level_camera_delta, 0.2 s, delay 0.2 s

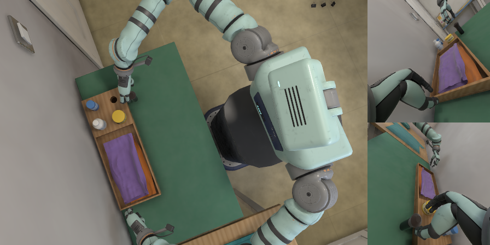R -203 1046 228, 0 100 -1, -24 -1 -97, 45, tips 13 10 105, 18 68 106, 3 68 105. L -186 1092 -216, -21 96 17, 74 27 -61, 7, tips 12 -26 105, 13 -53 105, 5 -37 63. Base. Camera 1165, 0 99 11, 100 0 0

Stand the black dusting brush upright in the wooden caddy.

R501529500501500500501t500500500i500500500m500500500 L500500500500500500501t499501500i500500500m500500500 B500500500
